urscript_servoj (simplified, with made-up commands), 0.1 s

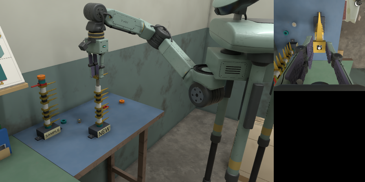R joints 53 119 -70 91 -59 107 -11, 688 1 292, 0 0 -100, -85 52 0, 25. Torso joints 592. Base. Camera 459 923 608, 6 -92 -39, -100 -8 3
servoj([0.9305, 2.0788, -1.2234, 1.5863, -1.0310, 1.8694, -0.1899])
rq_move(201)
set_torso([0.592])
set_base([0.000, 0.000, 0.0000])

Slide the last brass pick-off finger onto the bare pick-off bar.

servoj([0.9315, 2.0770, -1.2242, 1.5888, -1.0316, 1.8673, -0.1895])
rq_move(222)
